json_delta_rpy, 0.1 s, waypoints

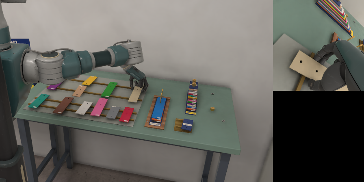R 544 -484 19, -1 -1 -100, -19 -98 1, 42, tips 15 17 125, 24 74 126, 7 74 126, -10 41 66, -22 39 59. Base. Camera -862 -474 768, 88 0 -48, 2 -100 4

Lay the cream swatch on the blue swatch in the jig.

{"arm": {"position": {"x": 0.3, "y": 0.5, "z": 0.3}, "rotation": {"roll": 0.6, "pitch": -0.3, "yaw": 0.5}, "grip": 0.29, "thumb": {"thumb_x": 0.1, "thumb_y": -0.1, "thumb_z": -1.1}, "index": {"index_x": -0.1, "index_y": -4.6, "index_z": -0.1}, "middle": {"middle_x": 0.0, "middle_y": -4.7, "middle_z": -0.2}, "ring": {"ring_x": 0.0, "ring_y": 0.0, "ring_z": -0.2}, "little": {"little_x": 0.2, "little_y": 0.0, "little_z": 0.0}}, "base": {"forward": -0.1, "left": -0.9, "turn_left": 0.0}}
